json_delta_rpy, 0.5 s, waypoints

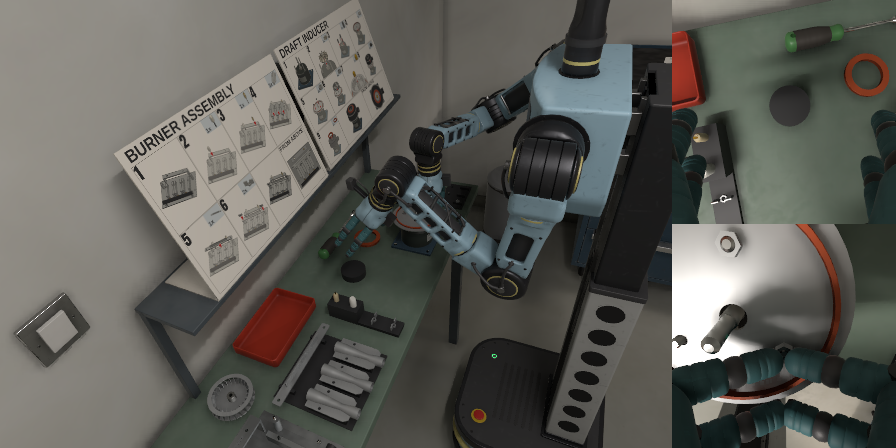R 345 -60 87, -8 -1 -100, 10 -99 0, 0, tips 19 -8 109, 19 8 109, -19 6 108, -19 -5 108. L 447 186 185, 48 -12 -87, -25 -97 0, 112, tips 19 66 131, 19 -66 131, -19 -66 131, -19 66 132. Base. Camera 49 920 876, 42 -66 -62, -89 -44 -13

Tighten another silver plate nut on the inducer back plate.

{"right": {"position": {"x": -1.1, "y": 1.7, "z": -1.5}, "rotation": {"roll": 0.0, "pitch": 0.1, "yaw": -6.5}, "thumb": {"thumb_x": 0.0, "thumb_y": 6.0, "thumb_z": -5.0}, "index": {"index_x": 0.0, "index_y": -10.0, "index_z": -7.0}, "middle": {"middle_x": 0.0, "middle_y": -7.3, "middle_z": -6.1}, "ring": {"ring_x": 0.0, "ring_y": 7.2, "ring_z": -6.1}}, "left": {"position": {"x": -0.1, "y": -0.1, "z": 0.1}, "rotation": {"roll": 0.1, "pitch": 0.0, "yaw": 0.0}, "thumb": {"thumb_x": 0.0, "thumb_y": -0.4, "thumb_z": -0.2}, "index": {"index_x": 0.0, "index_y": -0.4, "index_z": -0.2}, "middle": {"middle_x": 0.0, "middle_y": 0.1, "middle_z": 0.0}, "ring": {"ring_x": 0.0, "ring_y": -0.3, "ring_z": -0.1}}}
